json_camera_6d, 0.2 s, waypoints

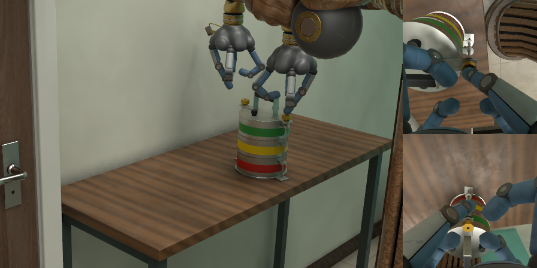R 86 -151 2015, -3 95 32, 99 7 -10, 14, tips 0 0 179, 35 0 132, 0 34 132, -34 0 132. L 237 -68 1831, -3 95 32, 99 7 -10, 11, tips 0 -4 177, 34 0 132, 0 -35 132, -34 0 132. Camera 711, 4 -95 -32
{"right": {"position": [0.086, -0.151, 2.015], "rotation": [0.114, -0.310, 0.944, 0.993, 0.066, -0.099], "gripper": 0.014, "thumb": [0.000, 0.000, 0.179], "index": [0.035, 0.000, 0.132], "middle": [0.000, 0.034, 0.132], "ring": [-0.034, 0.000, 0.132]}, "left": {"position": [0.237, -0.068, 1.831], "rotation": [0.114, -0.313, 0.943, 0.993, 0.067, -0.098], "gripper": 0.011, "thumb": [0.000, -0.004, 0.177], "index": [0.034, 0.000, 0.132], "middle": [0.000, -0.035, 0.132], "ring": [-0.034, 0.000, 0.132]}}

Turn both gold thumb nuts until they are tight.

{"right": {"position": [0.086, -0.151, 2.016], "rotation": [0.116, -0.310, 0.944, 0.993, 0.067, -0.101], "gripper": 0.014, "thumb": [0.000, 0.000, 0.179], "index": [0.035, 0.001, 0.132], "middle": [-0.001, 0.035, 0.133], "ring": [-0.034, 0.000, 0.132]}, "left": {"position": [0.235, -0.061, 1.833], "rotation": [0.501, -0.257, 0.827, 0.865, 0.188, -0.465], "gripper": 0.020, "thumb": [0.000, 0.006, 0.182], "index": [0.035, 0.001, 0.132], "middle": [0.000, -0.035, 0.133], "ring": [-0.035, 0.000, 0.132]}}
